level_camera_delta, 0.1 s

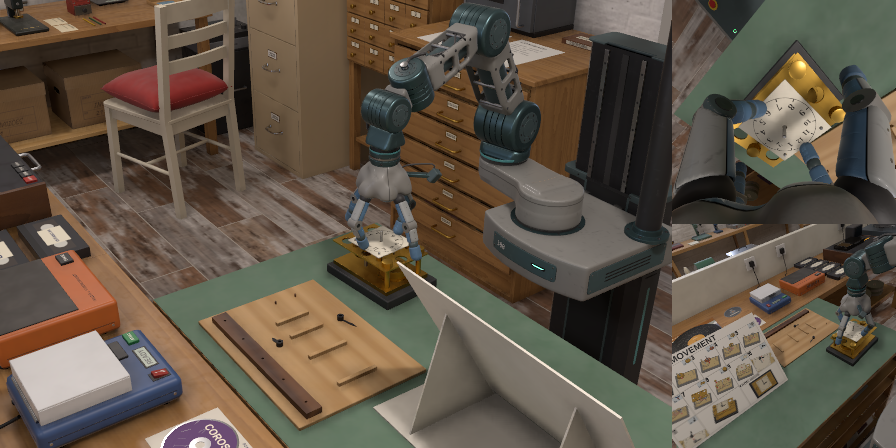R 84 798 1454, -1 100 1, -78 -1 -62, 70, tips 0 -43 157, 99 0 155, 0 46 158, -99 0 155. Base. Camera 1725, 0 47 88, 100 1 0

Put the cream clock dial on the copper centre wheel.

R500500500500500500485t500500500i512500493m500495499r488500493 B500500500
